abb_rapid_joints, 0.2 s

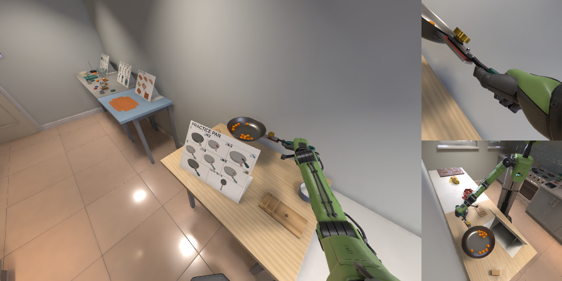R joints 24 36 71 -38 27, 646 -535 152, 37 -35 -86, 80 -36 49, 0, tips 78 75 75, 19 43 64, 5 40 64, -10 36 57. Torso joints 814. Base. Head -6 41. Camera 137 -10 717, 75 -7 -66, -10 -100 0
MoveAbsJ [23.6,36.3,71.0,-37.5,27.3], vmax, fine, tool0;
g_MoveTo 0.0;
Set_thumb [77.8,74.6,75.1];
Set_index [19.4,42.8,63.6];
Set_middle [5.4,39.9,64.4];
Set_ring [-9.8,35.9,56.9];
Set_torso [814.3];
Set_base [0.0,0.0,0.0];
Set_head [-5.7,41.3];

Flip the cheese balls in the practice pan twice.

MoveAbsJ [23.9,36.4,71.3,-37.3,27.8], vmax, fine, tool0;
Set_thumb [71.1,86.5,62.7];
Set_index [20.1,43.6,63.1];
Set_middle [5.4,39.7,63.8];
Set_ring [-9.9,37.8,54.0];
Set_torso [801.6];
Set_base [0.1,0.0,0.0];
